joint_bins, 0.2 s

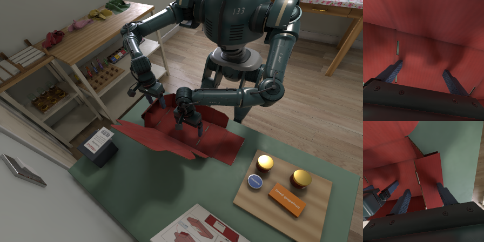R joints 83 34 -82 91 86 -92 55, 498 -137 101, 0 5 -100, 2 -100 -5, 67. L joints 68 13 -74 77 67 -95 60, 500 32 15, 0 0 -100, 0 -100 0, 103. Torso joints 390. Base. Camera 855 338 704, -43 -42 -80, -55 82 -14

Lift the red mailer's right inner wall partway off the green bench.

131 132 128 129 132 127 125 147 128 128 128 128 128 128 128 239 128 128 128 128
